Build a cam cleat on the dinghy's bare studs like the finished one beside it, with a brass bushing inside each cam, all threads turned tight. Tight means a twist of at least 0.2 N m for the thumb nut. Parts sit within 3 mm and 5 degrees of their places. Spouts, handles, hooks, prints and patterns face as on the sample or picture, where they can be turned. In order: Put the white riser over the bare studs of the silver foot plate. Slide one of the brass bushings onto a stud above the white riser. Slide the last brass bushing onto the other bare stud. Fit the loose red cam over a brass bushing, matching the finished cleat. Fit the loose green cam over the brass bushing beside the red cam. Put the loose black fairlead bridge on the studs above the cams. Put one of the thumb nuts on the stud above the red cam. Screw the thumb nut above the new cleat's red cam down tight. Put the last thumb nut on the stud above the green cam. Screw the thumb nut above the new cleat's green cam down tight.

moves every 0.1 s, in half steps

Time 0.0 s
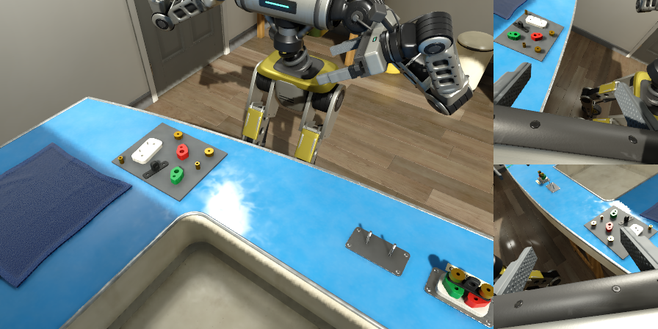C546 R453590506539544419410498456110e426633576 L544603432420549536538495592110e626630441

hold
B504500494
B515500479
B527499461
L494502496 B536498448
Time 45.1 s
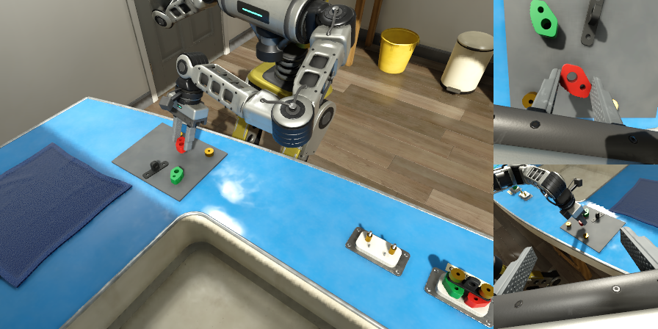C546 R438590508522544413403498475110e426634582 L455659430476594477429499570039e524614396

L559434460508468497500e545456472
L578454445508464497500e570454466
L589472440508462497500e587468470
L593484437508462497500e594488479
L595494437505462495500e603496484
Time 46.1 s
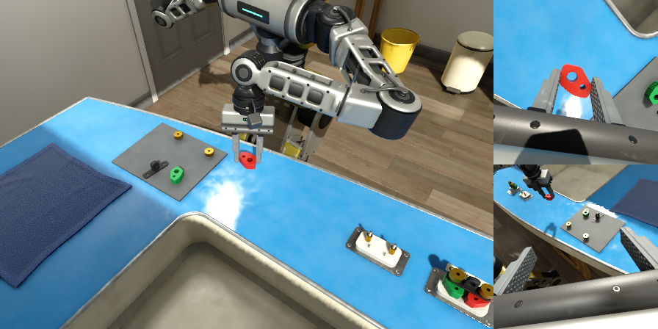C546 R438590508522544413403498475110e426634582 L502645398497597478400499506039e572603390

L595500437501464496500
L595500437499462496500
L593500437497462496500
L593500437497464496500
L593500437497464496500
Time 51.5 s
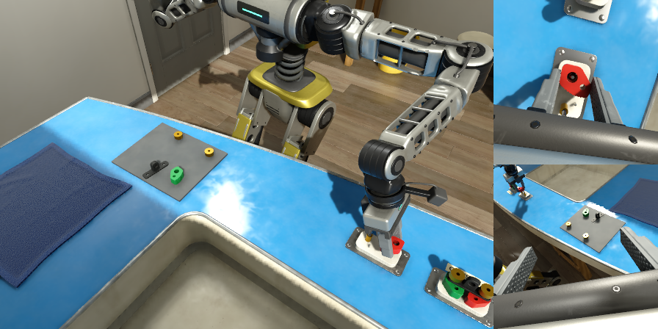C546 R438590507522544413403498475110e426634582 L574660350527594479440499420039e609594411

hold
L498498500
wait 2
L500500500
hold
L500502500
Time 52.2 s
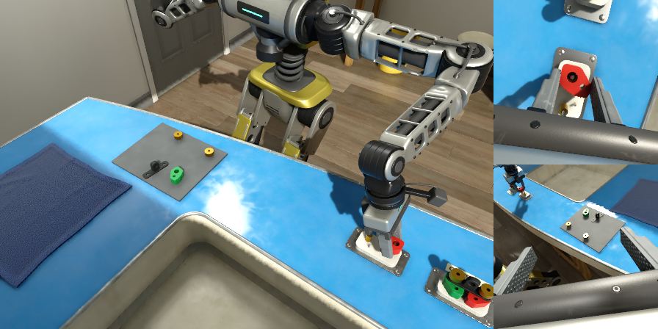C546 R438590508522544413403498475110e426633582 L574660350527594479440500420039e609594411

L498502500
L498504500
L500508500
L502510500
L502512500
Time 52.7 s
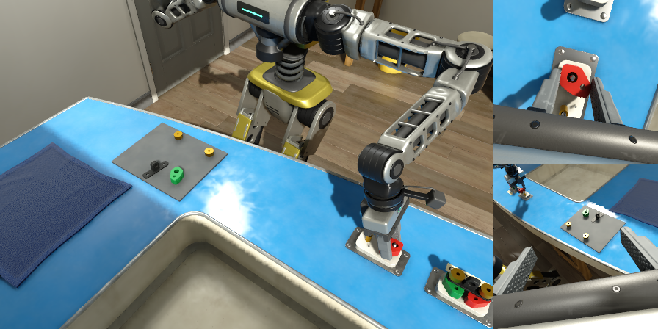C546 R438590508522544413403498475110e426633582 L573661350527594479440500420039e609594411

L500512502
L500510500
L500510500
hold
hold
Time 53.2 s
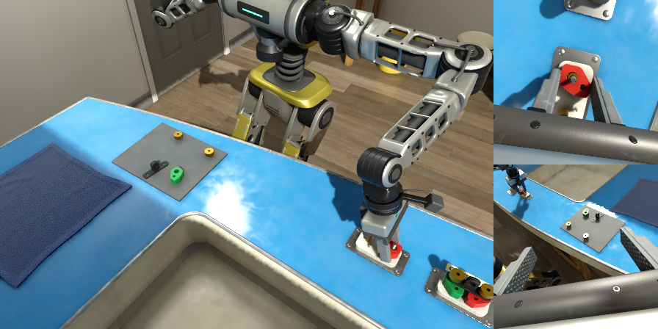C546 R438590508522544413403498475110e426634582 L574664350527594479440500420039e609595411

hold
L500500500500500500510
L500500500500500500509
hold
hold
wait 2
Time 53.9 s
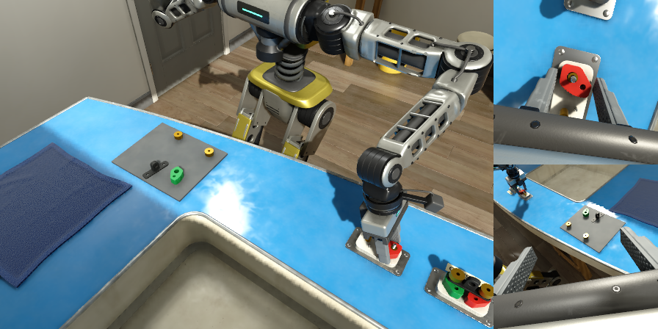C546 R438590508522544413403498475110e426634582 L574664350527594479440500420048e609595411

L500478500
L498454500
L489438506500504502500
L475436511501508506494
L449446523501514510500
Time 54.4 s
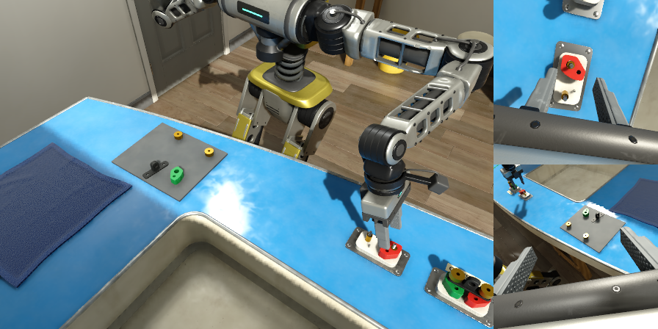C546 R438590508522544413403498475110e426633582 L570651352524595478437498422042e610593412

L422462537500518514500
L405476545498522518500
L399486546499522520500
L397494546499522520500
L397498546497522521500
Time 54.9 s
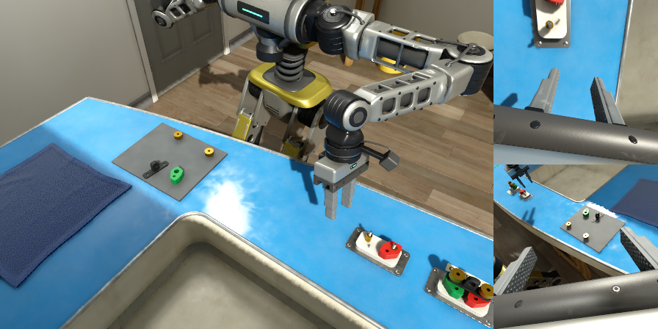C546 R438590508522544413403498475110e426633582 L546646363505597475425486435042e608594410

L397500548494520519500
L399500548494520515500
L399500548496520513500
L401500545495520509500
L401500547495520505500e433526454
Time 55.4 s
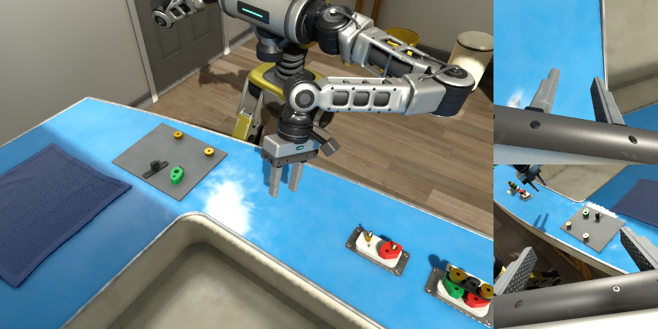C546 R438590508522544413403498475110e426633582 L516646377486594470416473453042e597600401

L403500547494520501500e419526454
L403500547494518497500e401522455
L405500547495516493500e386522459
L405498547494516489500e375524468
L408500549494516487500e370518479
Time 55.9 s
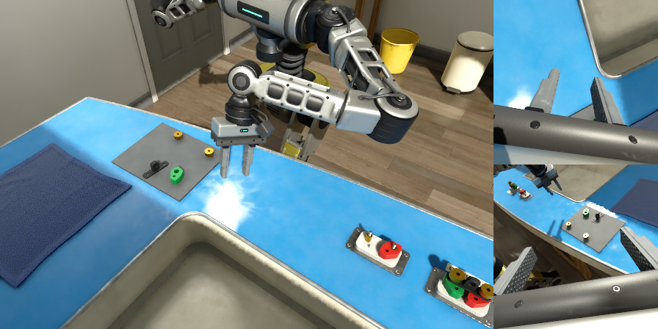C546 R438590508522544413403498475110e426633582 L490645390487594468408476469042e569607390

L408504549496516484500e366506492
L408506549497516480500e367482499
L408510549497516480500e374460509
L410516548497516480500e382458520
L413528546498516482500e389472531
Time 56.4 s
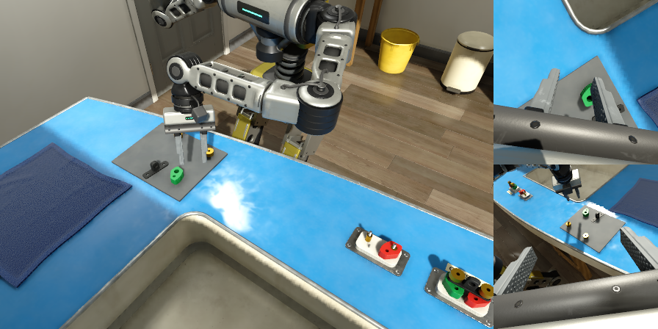C546 R438590508522544413403498475110e426633582 L465649403500594466402494483042e534601391

L421538541498516486500
L441540530499514490500
L466536519499510496500
L485522508
hold
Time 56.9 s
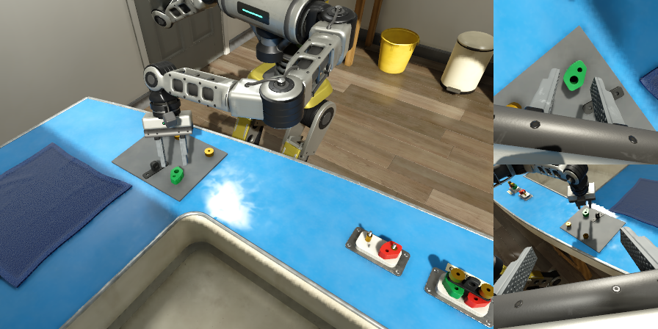C546 R438590508522544413403498475110e425633582 L454657409503594465400500492042e518602398

L500500500500500500500
hold
L500502500
L500512500
L500524500
L502534500
L502536500
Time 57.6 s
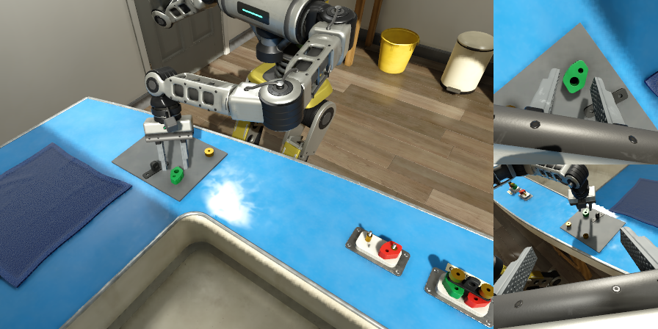C546 R438590508522544413403498475110e426633582 L454661409503594465400500492042e518605398

L500530498
L500522500500502500500
L500512500
hold
hold
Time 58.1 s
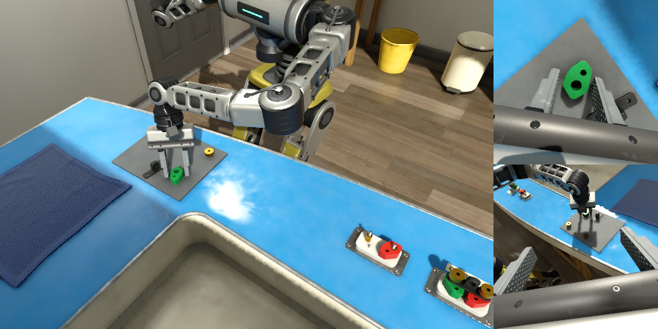C546 R438590508522544413403498475110e426633582 L454666409502594465400500493042e518607398

L500500500500500500460
L500498500500500500460
L500498500500500500468
hold
L500500500
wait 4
L500478500
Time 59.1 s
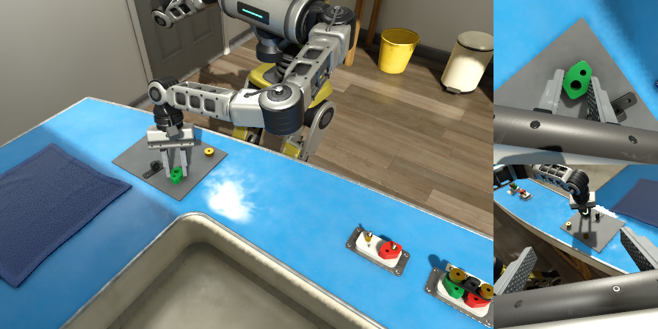C546 R438590508522544413403498475110e426633582 L454666409502594465400500493031e518607398

L502454500
L515432494500498500500
L534424485
L557432472500498500500e557452470
L578450463500496500500e578450467
